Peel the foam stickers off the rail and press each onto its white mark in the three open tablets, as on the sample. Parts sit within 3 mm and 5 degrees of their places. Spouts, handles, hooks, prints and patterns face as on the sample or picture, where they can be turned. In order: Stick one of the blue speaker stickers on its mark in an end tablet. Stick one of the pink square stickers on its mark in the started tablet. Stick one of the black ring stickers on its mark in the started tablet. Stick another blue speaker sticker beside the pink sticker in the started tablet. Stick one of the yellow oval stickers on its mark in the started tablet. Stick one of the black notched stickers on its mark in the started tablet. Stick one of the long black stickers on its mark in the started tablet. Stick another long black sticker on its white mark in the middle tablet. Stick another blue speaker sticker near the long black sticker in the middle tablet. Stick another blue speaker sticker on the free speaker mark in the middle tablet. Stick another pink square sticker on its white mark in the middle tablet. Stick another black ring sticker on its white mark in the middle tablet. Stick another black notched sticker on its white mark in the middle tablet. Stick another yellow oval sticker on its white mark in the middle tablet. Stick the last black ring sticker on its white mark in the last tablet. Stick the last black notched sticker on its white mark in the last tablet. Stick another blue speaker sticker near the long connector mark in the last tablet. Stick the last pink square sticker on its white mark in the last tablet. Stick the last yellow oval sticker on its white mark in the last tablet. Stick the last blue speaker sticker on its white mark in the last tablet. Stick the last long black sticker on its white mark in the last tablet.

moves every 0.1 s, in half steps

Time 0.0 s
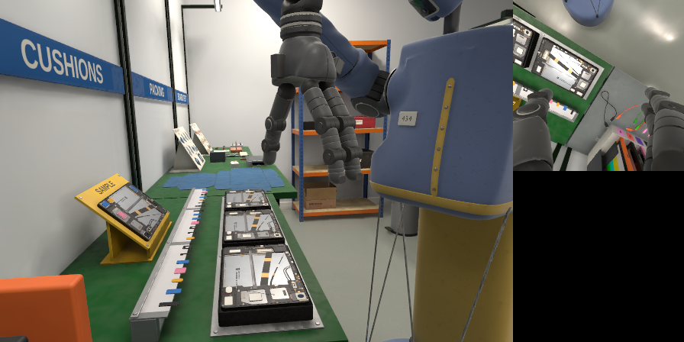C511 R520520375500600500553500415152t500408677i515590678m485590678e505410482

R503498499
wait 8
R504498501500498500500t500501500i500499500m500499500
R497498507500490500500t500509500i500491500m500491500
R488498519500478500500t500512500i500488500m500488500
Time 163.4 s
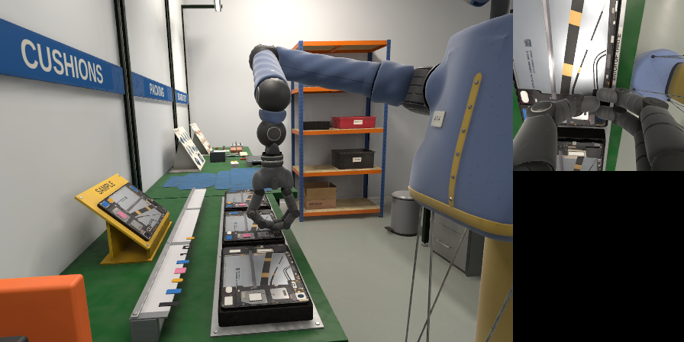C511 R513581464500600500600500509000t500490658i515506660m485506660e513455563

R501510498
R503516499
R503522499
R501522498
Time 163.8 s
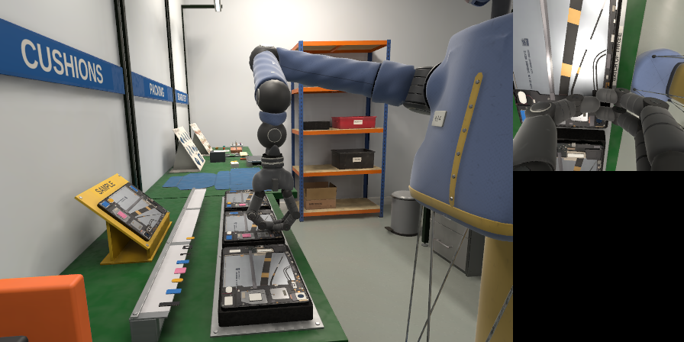C511 R513582464500600500600500509000t500491656i515506657m485506657e513456563

hold
hold
R501502498t500499502i500501502m500501502
R499484497500498500500t500496503i500505503m500505503
R489474496500488500500t500492502i500510502m500510502
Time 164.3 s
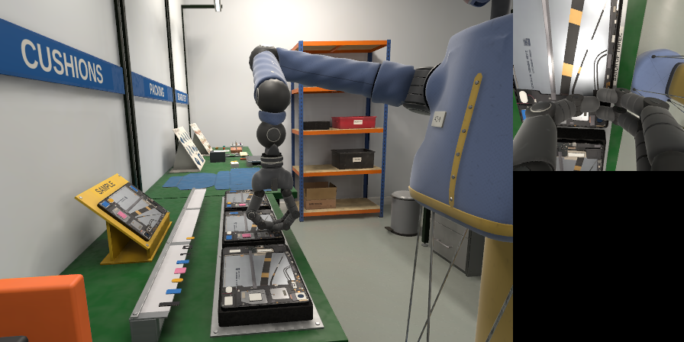C511 R512581464500600500600500510000t500490657i515507659m485507659e513455563

R474470490500476500500t500492501i500510501m500510501
R448474479500454500500e500478485
R423480472498434499500t500497500e497472471
R413486470498426499500e497466460
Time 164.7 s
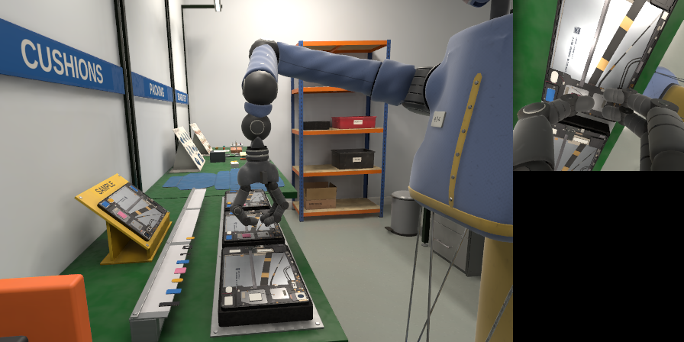C511 R501576460501600500590499543013t500482658i515517660m485517660e513450559

R413490470497424501500e494472455
R413492470497424501500e491484453
R410492471497424501500e488488448
R410496471499422502500
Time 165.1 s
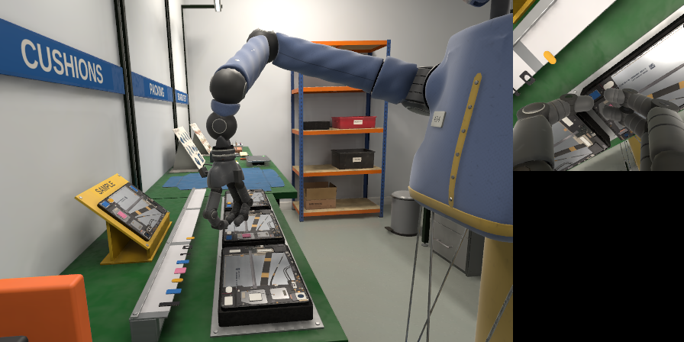C511 R481575454503600499552499586014t500481658i515517660m485517660e511444548

R411496469499422502500
R411498469499424502500
R430498476499440502500
R457500483499462502500
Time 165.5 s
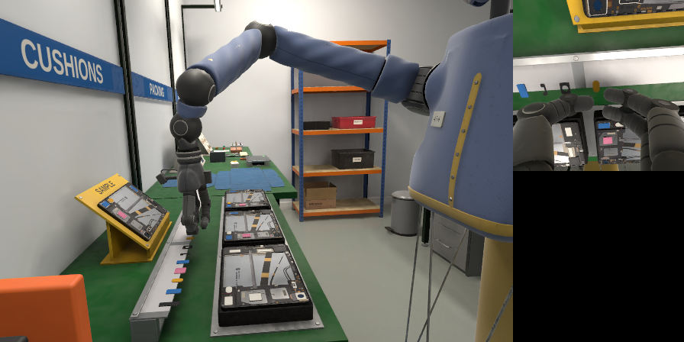C511 R462575447504600501499499600014t500481658i515517660m485517660e509442533

R480498492499480502500
hold
hold
hold
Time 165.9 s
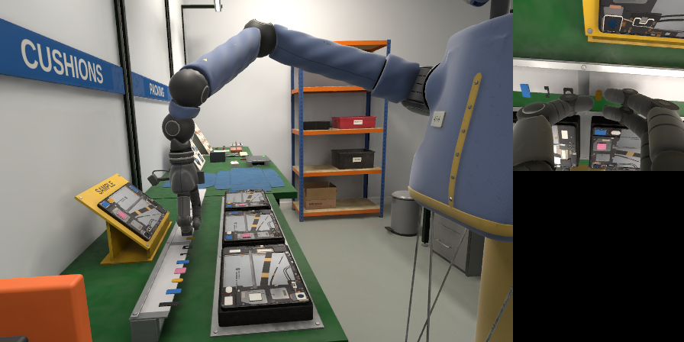C511 R459575447504600500490500600014t500481658i515517660m485517660e508442531

R503508497
R503516497
R503518499
R503514499
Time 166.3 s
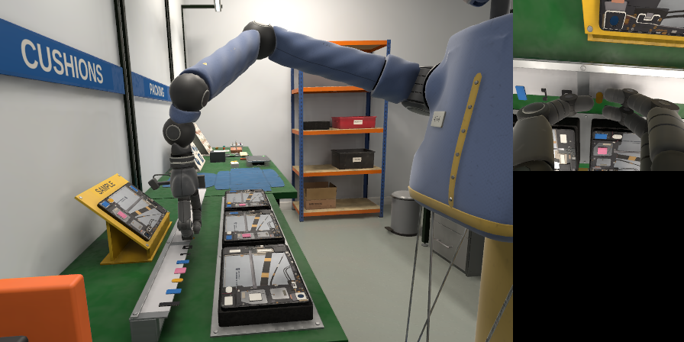C511 R459578446503600501491500600014t500481658i515517660m485517660e508443531

R503510499
R503506497
R503502497
hold
